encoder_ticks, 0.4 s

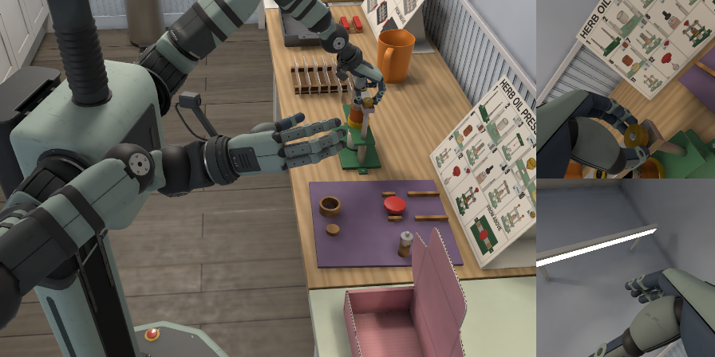R joints 143 61 73 140 36 62 31, 475 -135 604, 70 70 11, 61 -67 42, 81, tips 13 -10 103, 18 89 104, 3 90 105, -11 90 102. L joints 138 24 -43 95 -25 -1 -9, 485 542 215, 1 0 -100, -91 -41 -1, 24, tips 13 -22 104, 20 -58 105, 5 -58 106, -8 -34 55. Torso joints 785. Base. Camera 584 -730 1032, -21 73 -65, 96 27 -1
3679,2736,2875,3646,2462,2755,2402,81,13,-10,103,18,89,104,3,90,105,-11,90,102,3614,2320,1554,3127,1762,2037,1949,24,13,-22,104,20,-58,105,5,-58,106,-8,-34,55,785,0,0,2048

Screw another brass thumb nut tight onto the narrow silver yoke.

3679,2736,2875,3646,2463,2755,2402,81,13,-10,103,18,89,104,3,90,105,-11,90,102,3614,2323,1553,3122,1757,2033,1944,4,17,-54,90,18,-40,99,5,-41,98,-8,-34,53,785,0,0,2048
